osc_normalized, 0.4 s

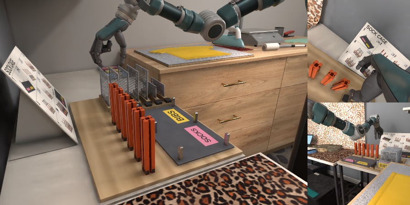R 745 -321 239, 0 0 -100, 99 -11 0, 54, tips 15 12 124, 24 81 125, 6 82 125, -10 40 66, -22 39 60. Base. Camera 1011 380 401, -48 -79 -39, -85 52 -1

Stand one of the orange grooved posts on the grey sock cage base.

[0.003, -0.002, -0.200, 0.000, 0.000, 0.000, -0.13, 0.000, 0.000, 0.000, 0.000, 0.000, 0.000, 0.000, 0.000, 0.000, 0.000, 0.000, 0.000, 0.000, 0.000, 0.000, 0.000, 0.000, 0.000]
